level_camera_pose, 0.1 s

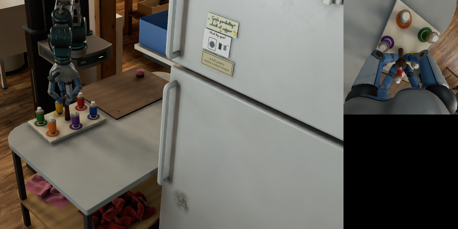R -359 873 1437, 0 100 0, -50 0 86, 23, tips 0 -21 157, 21 0 157, 0 21 157, -21 0 157. Camera 988, 4 54 84, 100 -7 0
R410718609500600500450500586023t500500500i500500500m500500500r500500500

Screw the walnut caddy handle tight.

R410718609500600500450500586008t500513494i480501490m500478488r521501489
